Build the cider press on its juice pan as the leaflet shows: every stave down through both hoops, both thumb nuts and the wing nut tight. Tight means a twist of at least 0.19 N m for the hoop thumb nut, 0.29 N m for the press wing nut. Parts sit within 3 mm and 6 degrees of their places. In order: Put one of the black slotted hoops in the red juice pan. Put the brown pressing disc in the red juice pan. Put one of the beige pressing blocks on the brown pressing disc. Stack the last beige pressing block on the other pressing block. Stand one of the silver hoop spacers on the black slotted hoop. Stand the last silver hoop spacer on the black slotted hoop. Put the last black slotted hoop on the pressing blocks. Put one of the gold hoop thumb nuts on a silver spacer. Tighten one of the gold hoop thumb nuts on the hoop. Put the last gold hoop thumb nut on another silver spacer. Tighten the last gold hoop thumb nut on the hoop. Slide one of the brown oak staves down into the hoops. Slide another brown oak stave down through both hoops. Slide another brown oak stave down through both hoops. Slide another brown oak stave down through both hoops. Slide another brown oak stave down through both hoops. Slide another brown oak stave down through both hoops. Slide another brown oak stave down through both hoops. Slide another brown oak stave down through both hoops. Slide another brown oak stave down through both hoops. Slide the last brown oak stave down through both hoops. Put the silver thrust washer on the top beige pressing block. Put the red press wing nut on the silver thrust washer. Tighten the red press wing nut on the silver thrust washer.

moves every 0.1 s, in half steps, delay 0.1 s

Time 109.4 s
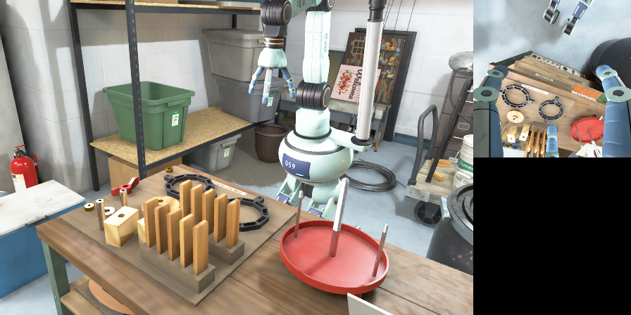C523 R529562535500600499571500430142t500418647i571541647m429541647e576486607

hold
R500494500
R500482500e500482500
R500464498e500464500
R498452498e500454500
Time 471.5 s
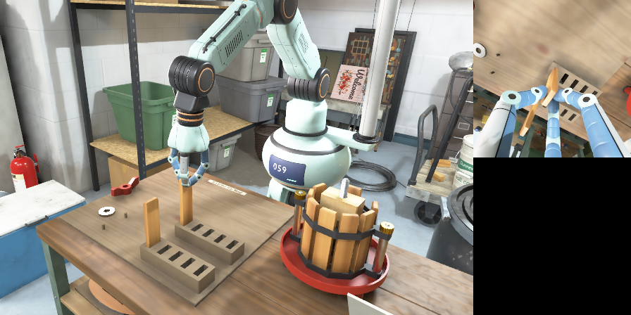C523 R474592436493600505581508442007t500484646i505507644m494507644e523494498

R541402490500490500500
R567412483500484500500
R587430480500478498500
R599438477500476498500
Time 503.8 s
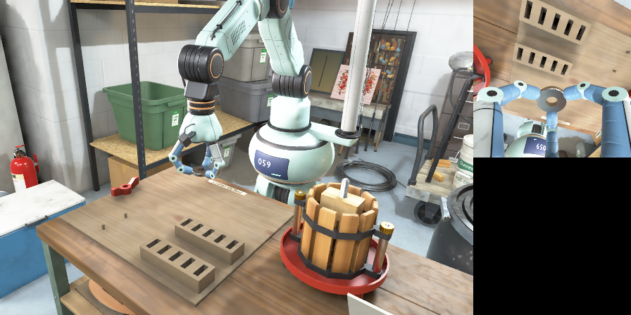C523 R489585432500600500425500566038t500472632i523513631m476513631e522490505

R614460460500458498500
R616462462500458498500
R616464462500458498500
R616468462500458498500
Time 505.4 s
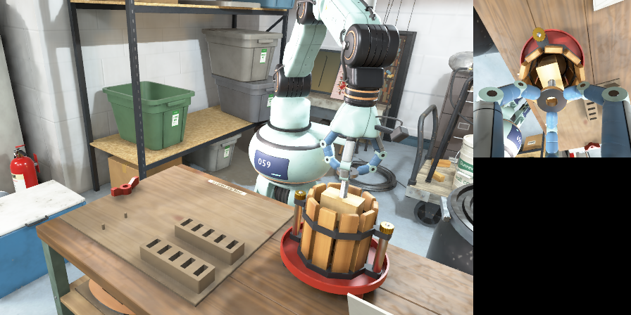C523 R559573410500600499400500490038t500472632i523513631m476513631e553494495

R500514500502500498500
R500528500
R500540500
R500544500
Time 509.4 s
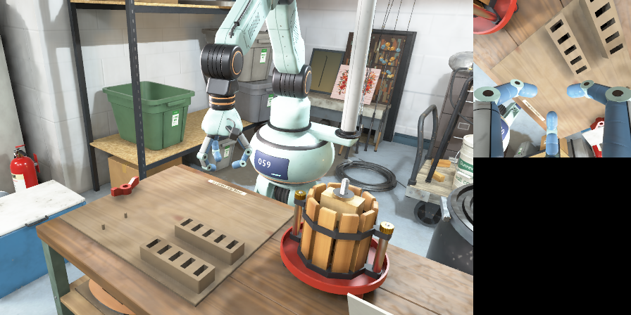C523 R489589447501600500402501520049t500467634i528516634m471516634e521483514

R403544557502512502500
R405542555502512502500
R405542555500512502500
R403542557500512502500
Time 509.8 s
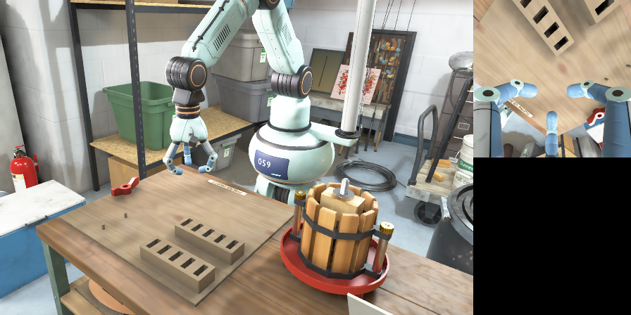C523 R470598458501600500404501528049t500467634i528516634m471516634e513487515

R403544559500512502500
R403542557500512502500
R405542557500512502500
R405542559500512502500
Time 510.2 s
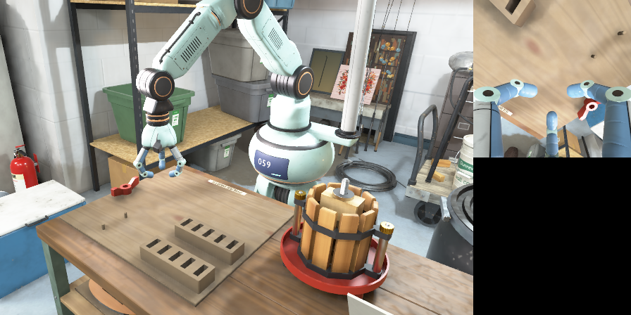C523 R446608472501600500407501537049t500467634i528516634m471516634e496496518

R405542557500512502500
R409540554500512502500
R420538548500510502500
R444530535500506502500
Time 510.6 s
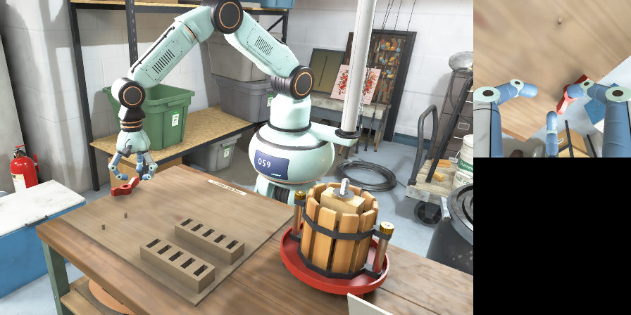C523 R425617484501600500411501546049t500467634i528516634m471516634e484507522

R465522520
R484512509
hold
hold
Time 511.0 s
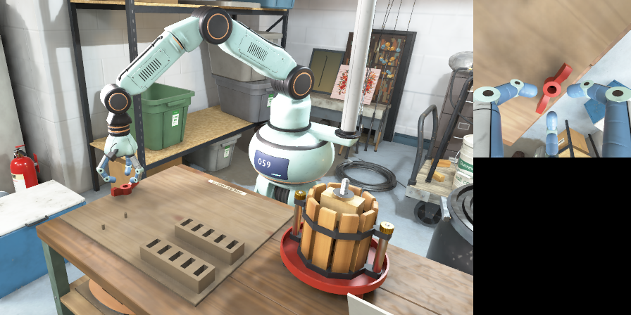C523 R418622488500600500412500547049t500467634i528516634m471516634e481510523

hold
R500524500500502500500t500501499i500500499m501500499
R500546500
R500550500
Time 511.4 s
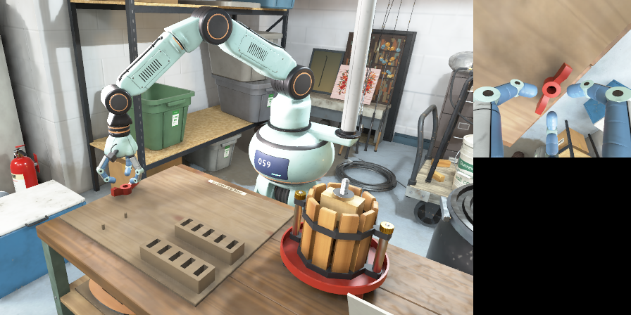C523 R418625488500600500412500548049t500468633i528516633m472516633e479513523

R500542500
R500524500
hold
hold
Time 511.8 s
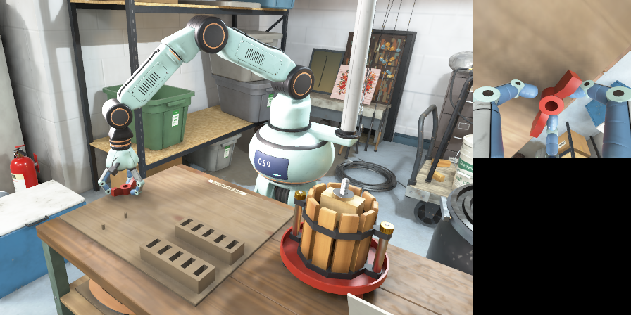C523 R418632488500600500412500548048t500468633i528516633m472516633e478517522

R500498500502500500500t500505500i495497500m505497500
Rt500511500i489494500m510494500
R500500500500500500500i490494500m510494500
Ri495497500m505497500
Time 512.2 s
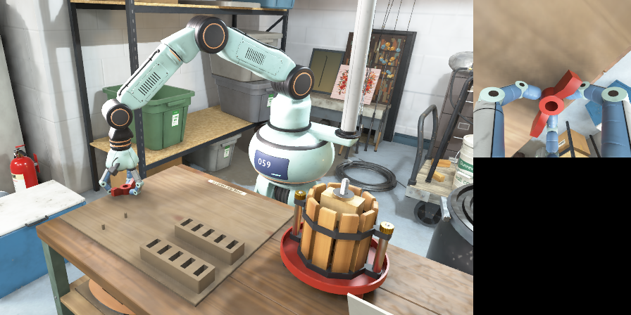C523 R418632488500600500412500548032t500476633i520512633m480512633e478517522

Rt500500499i499499499m501499499
Rt500504497i494496496m505496496
Rt500508495i490493493m510493493
Rt500510494i487492491m512492491
Ri488493492m511493492
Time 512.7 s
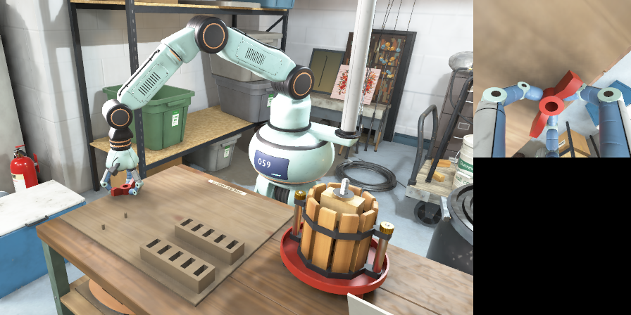C523 R418632488500600500412500548029t500477632i519511632m481511632e478517522

Rm511493493
Rt500508496i491493494m509495495
Rt500506497i493494495m507496496
hold
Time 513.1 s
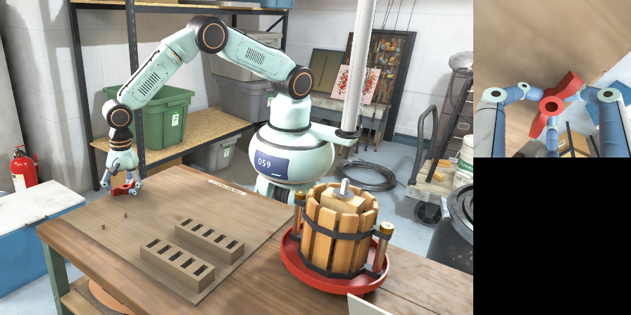C523 R418632488500600500412500548028t500477632i519512632m482511632e478517522

hold
hold
R502478498500498500500
R508454494500494500500
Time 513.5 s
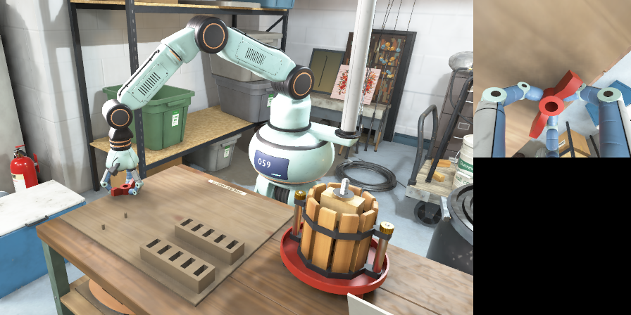C523 R418631488500600500412500547029t500477632i519511632m482511632e478516522

R527438485500482500500
R549432474500470500500t500507496i492494495m507494496
R574434458500456500500t500508496i491493494m508494495
R591440448500444500500t500509495i489492493m509493494
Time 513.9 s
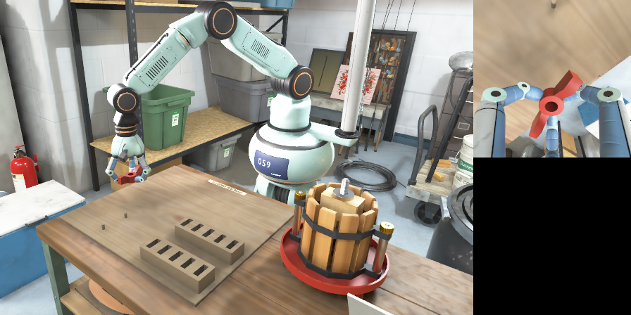C523 R426618484499600500405499532029t500477632i519511632m481511632e484507522

R597442445500438498500m510493494
R597444447500438498500
R597444445500438498500
R597444445500438498500
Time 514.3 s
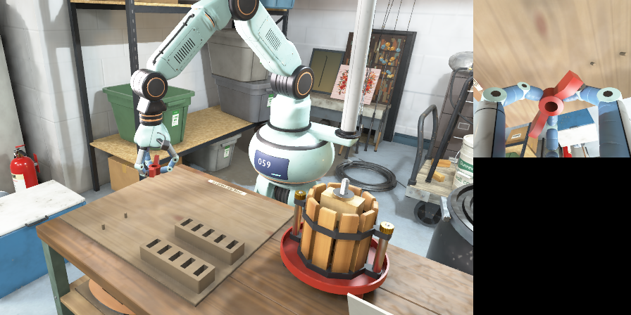C523 R447606472499600500401499486028t500477632i519511632m481510632e499494519

R599446443500438498500
R599446443500438498500
R599450443500436498500
R599452443500436498500
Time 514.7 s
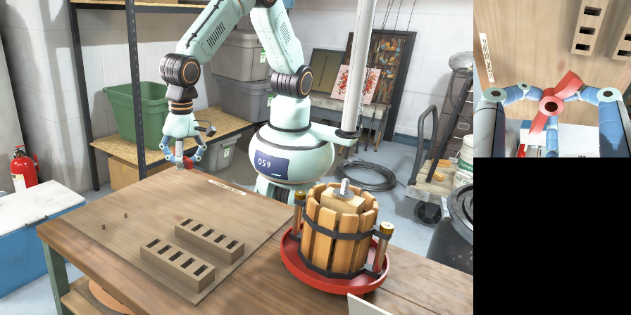C523 R469594460499600500418499442028t500477632i519511632m482510632e513485518

R601454443500436498500
R601454441500436498500
R601456439500436498500
R601458441500436498500
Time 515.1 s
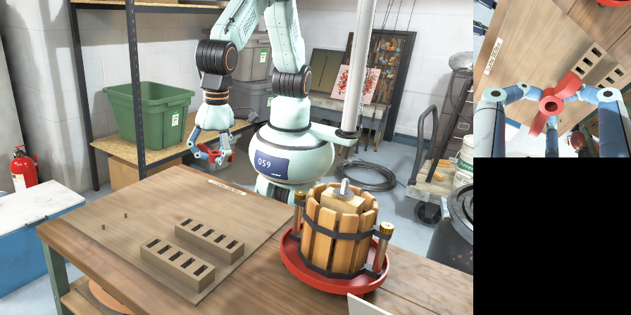C523 R492584448499600500456500410028t500477632i519511632m482510632e524480517

R601462441500436498500
R603464439500434498500
R601466439500436498500i490491493
R603466437500434498500
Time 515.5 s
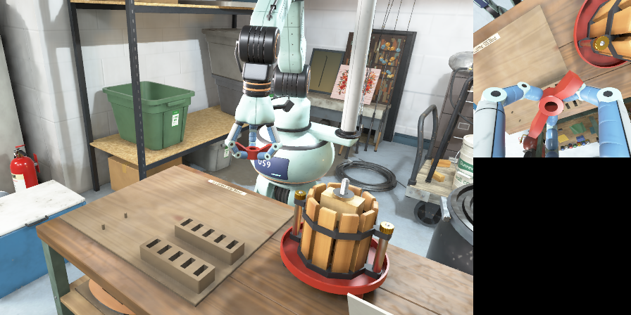C523 R518575433500600500510500401028t500477632i519511632m482510632e536480512

R601468437500434498500
R603468437498434498500
R605470439498434498500
R599476443500440500500
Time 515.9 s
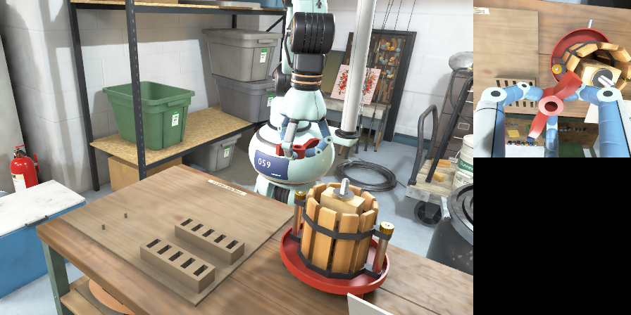C523 R538569422500600500552500415028t500476632i519511632m482510632e543484506

R587496448500454500500
R572516457500470498500
R551524470498484498500
R533524482498494500500
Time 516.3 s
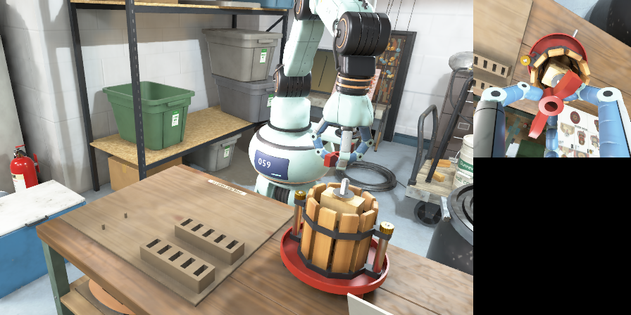C523 R557570411500600500576500436028t500476632i519511632m482510632e552492496

R516512493
R504504498
hold
Rt500510494i490491493m509492494
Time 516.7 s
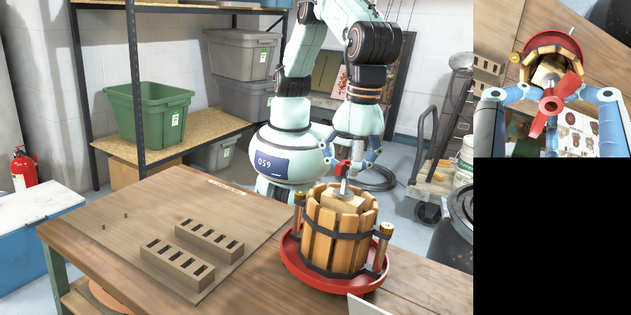C523 R559572410500600500577500436028t500476632i519511632m482510632e553494495

R500500500
R500510500502500500500
R498520500502500502500
R498526500502500502500
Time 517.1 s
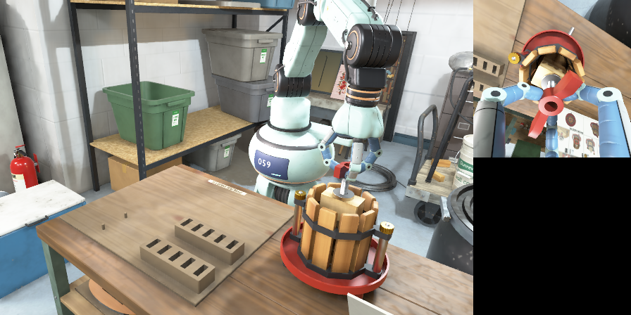C523 R559575410499600501577501436028t500476632i519511632m482510632e553495494

R500528500
R500526500
R500522500
hold
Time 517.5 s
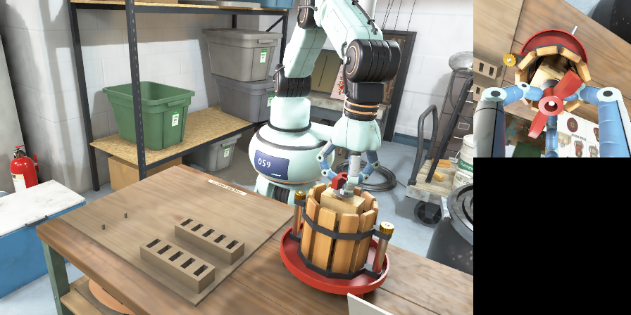C523 R559581410499600501577502436028t500476632i519511632m482510632e553497493

R500502502
hold
hold
R498500500500538502500i490490493m508493495
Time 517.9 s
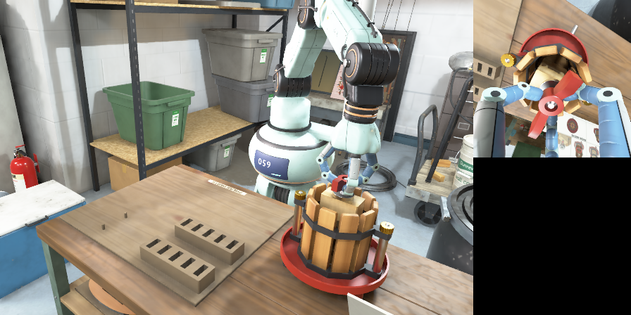C523 R559581410499600501577502436028t500476632i519511632m482510632e553496493

R498500500500576502500
R498500500500592500500
R498500500500592500500
R498500500500590500500
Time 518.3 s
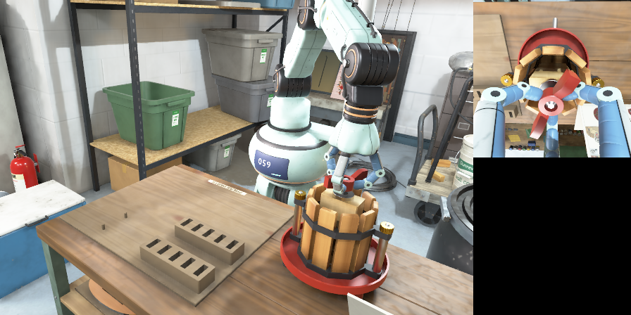C523 R559581410499600502524502403028t500476632i520510632m482511632e553497492

R498500500500586500500
R500500500500554500500
hold
hold
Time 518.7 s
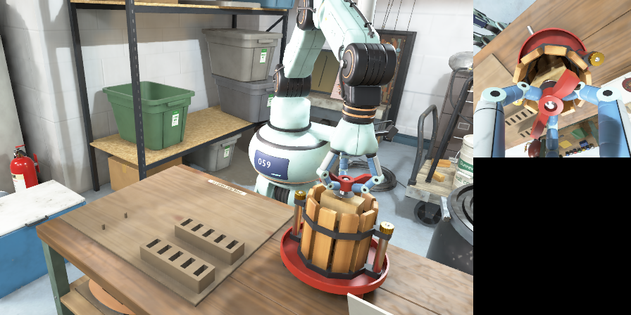C523 R559581410501600502483502401028t500476632i520509632m482511632e553497492

hold
R500500500t500505497i495496497m504496498
Rt500501500i499500500m501500500
R500498500t500498500i502501500m498501500
Rt500496500i503502500m496502500
R500500500t500491502i509505502m490505502
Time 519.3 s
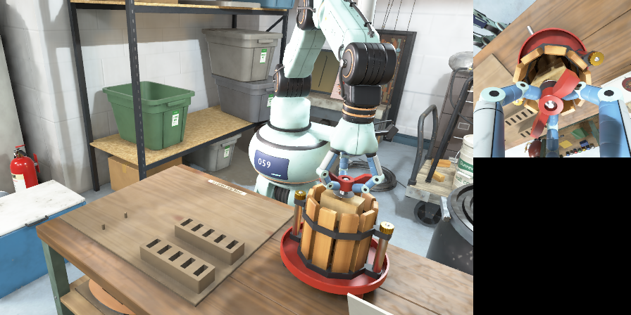C523 R559581410501600502483502401032t500474633i521511632m481512632e553497492

Rt500487509i516510513m480510514
Rt500484513i513509512m485508512
Rt500489510i510507509m489506509
Rt500495505i504503504m497502503
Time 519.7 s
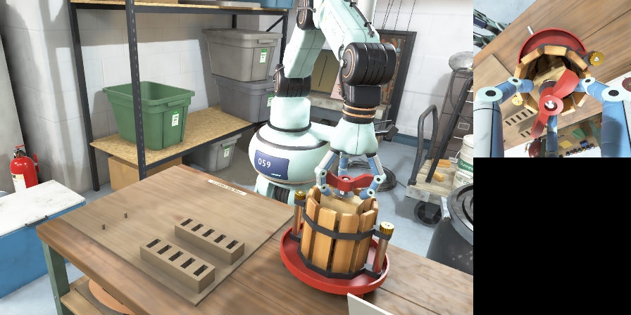C523 R559581410501600502483502401068t500458644i536520644m463521644e553497492

hold
hold
hold
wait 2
R500498500
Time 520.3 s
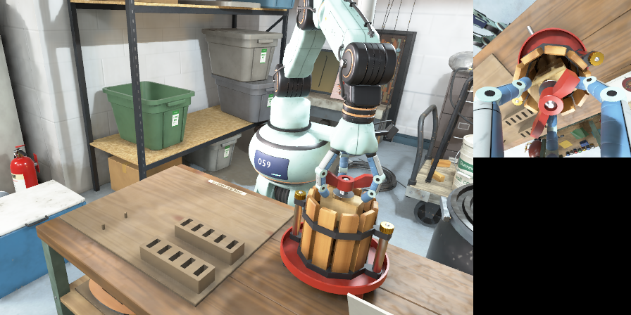C523 R559581410501600502483502401074t500455647i539522647m461522646e552497492

R500494500
R500492500
R500490500
R500486502494500502500
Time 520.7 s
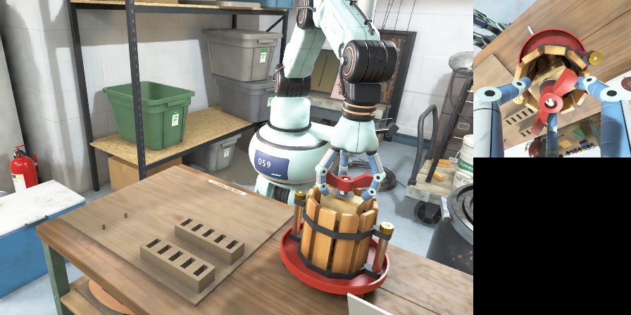C523 R559579410501600502483502401074t500455647i539522647m461522646e552497493

R502484504482500505500
R502482508472500507500
R502480510470500507500
R502482508470500507500
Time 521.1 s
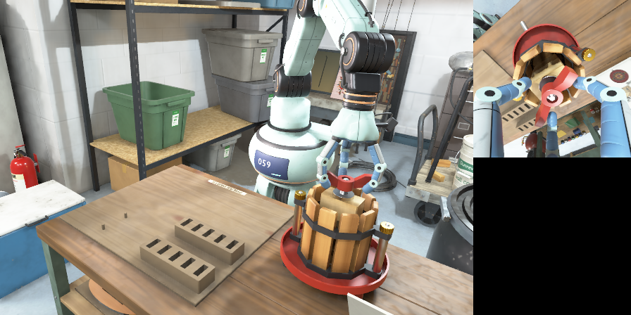C523 R559576410497599487483487402074t500455647i539522647m461522646e553489499

R502482506470500507500
R502482506470500507500
R502482508470500509500
R512486503476500507500
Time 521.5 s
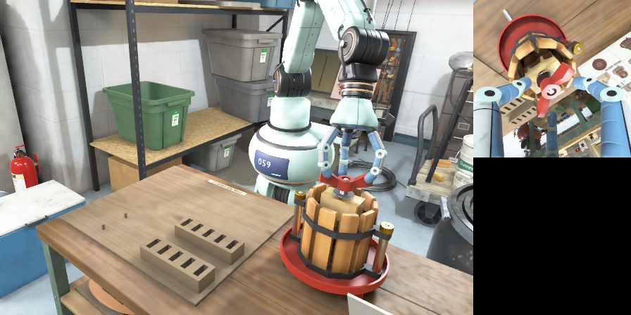C523 R559571411492592462485461409074t500455647i539522647m461522646e553478513

R529494489490498502500
R540500466498494500500
R541504438500492500500
R522502423500492500500
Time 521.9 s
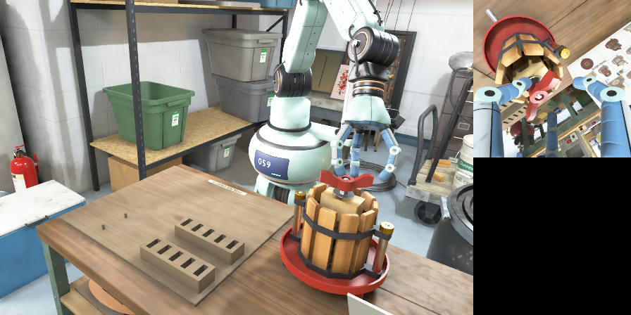C523 R566570406492590457488456411074t500455647i539522647m461522646e555478513

R490502419500492500500
R457502434498490500500
R430502459498490500500
R420500496498492500500
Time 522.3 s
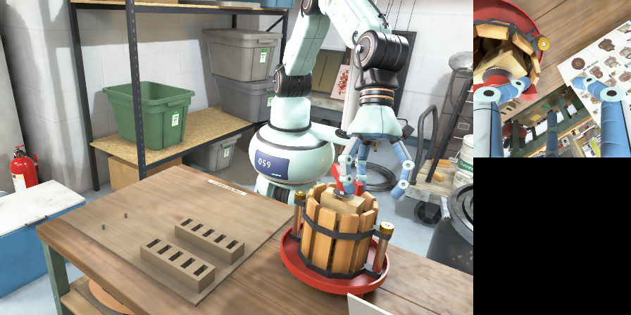C523 R560571390495590457495457410075t500454647i539522647m461522646e554489500

R426500534498492500500t500502500
R449500564498490500500
R482502581500490500500
R520502579500490500500
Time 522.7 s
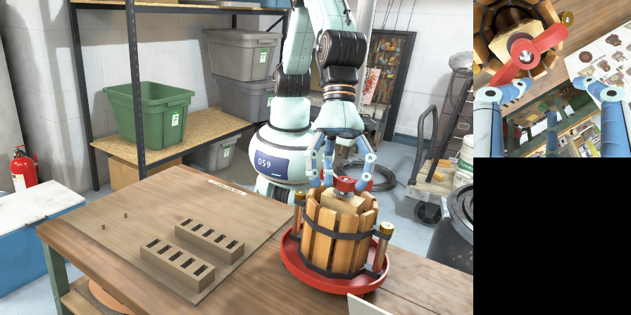C523 R549571399498590456499456410073t500457647i539522647m461522646e548484506

R555502565500490500500
R576502534502492500500t500498500
R584502498502492500500
R574500462502490500500t500498500
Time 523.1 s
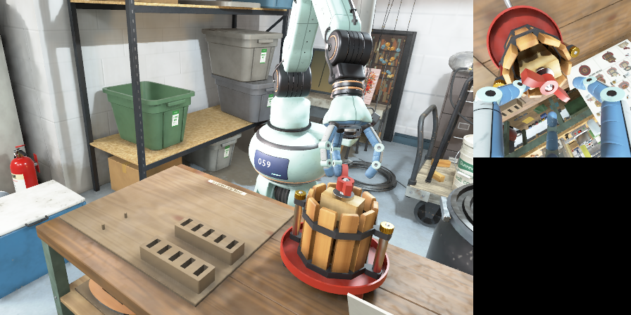C523 R563571410501590456506456410074t500455647i539522647m461522646e553477514

R551502432500490500500
R518502419500492498500
R480502421500492498500
R447502441498490498500
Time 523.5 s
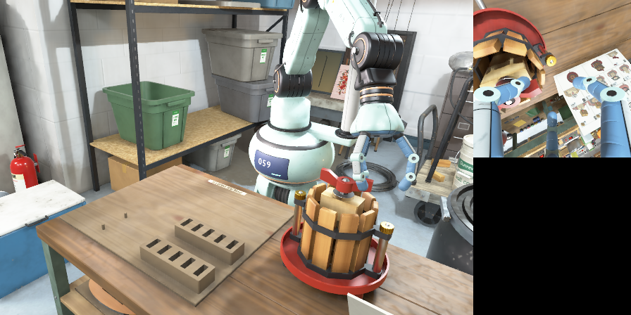C523 R569571396504590457512457410075t500453647i539522647m461522646e555484505

R425500470498490500500t500503500
R422500508498492500500
R430502545498492500500
R457502568498490500500
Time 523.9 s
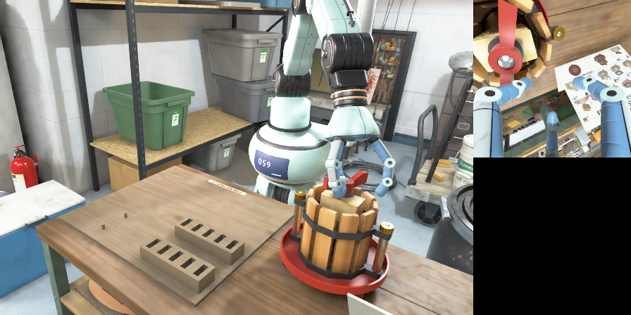C523 R553571394507590457518456412073t500457647i539522647m461522646e548486503

R492502584500490500500
R530500578500490500500
R563500557502492500500
R581502524502492500500t500498499
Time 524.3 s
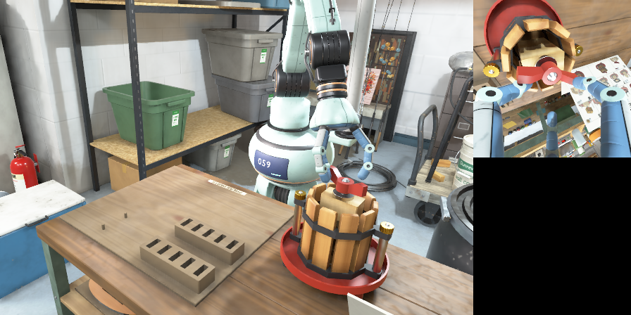C523 R558572410510590457524456414073t500457647i539522647m461522646e548477514

R583502488502490500500
R566502453500490500500
R542502428500492500500
R516502427500494498500t500501500
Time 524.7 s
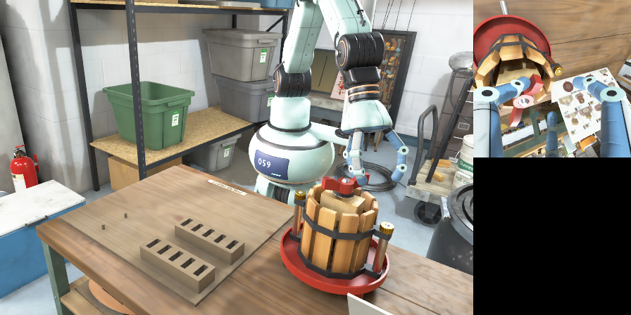C523 R572572402513590459531457415075t500453646i539522647m461522646e554482507

R493502442500494498500t500502501
R484500463
R491500486498498500500
Rt500502500
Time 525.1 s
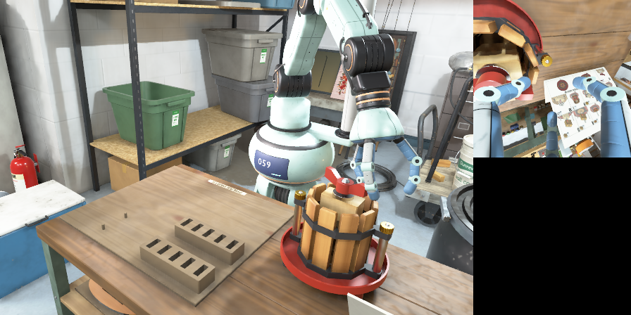C523 R571572394514590459533457416075t500454647i539522647m461522646e553488501

hold
hold
R485498487500498498500
R467496478500494496500
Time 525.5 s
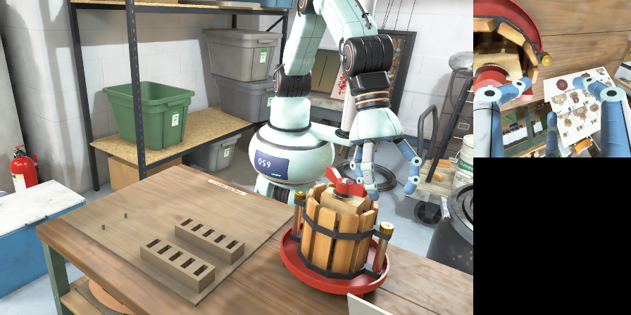C523 R570572393515590459533456416074t500455647i539522647m461522646e553488500

R443498485500492498500
R426500504498492500500
R430500535498492500500
R447502561500490500500t500499500
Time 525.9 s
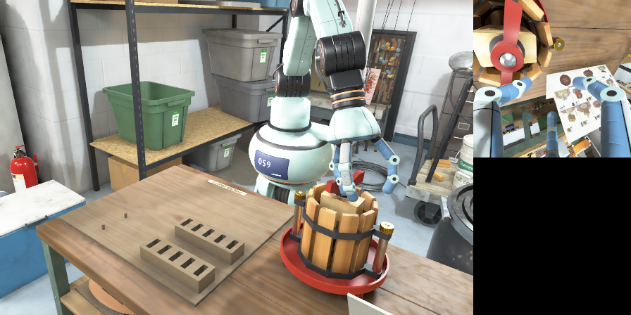C523 R556572394518590460537456419073t500457647i539522647m461522646e546487501

R480502577500490500500
R516502581500490500500
R551500567502492500500t500498500
R572500540502492500500t500498500
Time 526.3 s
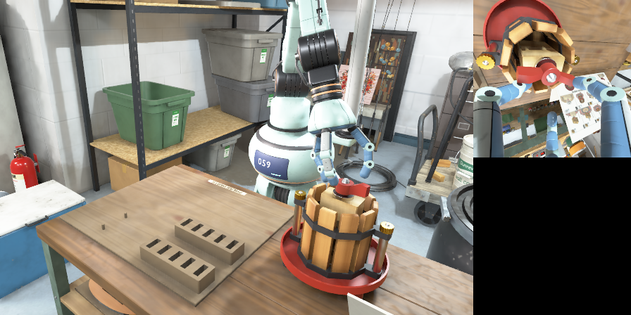C523 R558572410521589461543455422073t500456647i539522647m461522646e546479513

R580502504502492500500
R577502472502490500500t500499500
R557502443500490500500
R528502423500492498500t500501500
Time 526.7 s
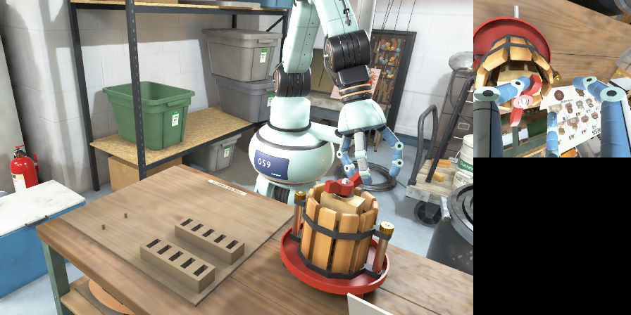C523 R574572406523590463549456424076t500453647i539522647m461522646e552481508

R490502421500492498500t500502500
R457502434498492500500t500503500
R432500461498492500500
R422500492498490498500t500503500
